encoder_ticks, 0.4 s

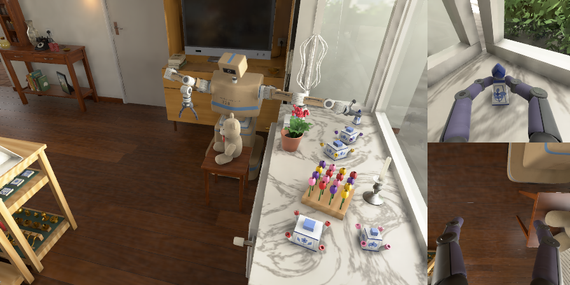R joints 153 51 -112 131 -84 32 75, 348 -318 -17, 0 0 -100, 0 100 0, 126, tips 0 -74 146, 0 74 147. L joints 126 44 94 48 12 41 -7, 159 937 77, -56 71 -44, 78 62 0, 16, tips 0 17 145, 0 -15 146. Torso joints 114. Base. Camera 2213 475 1110, -79 -25 -56, -28 96 -2
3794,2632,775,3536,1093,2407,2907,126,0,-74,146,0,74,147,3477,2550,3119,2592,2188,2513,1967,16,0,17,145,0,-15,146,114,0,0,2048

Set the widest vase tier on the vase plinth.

3794,2633,775,3536,1093,2407,2906,126,0,-74,146,0,74,147,3510,2523,3088,2620,2201,2501,1951,1,0,-4,135,0,16,129,114,0,0,2048
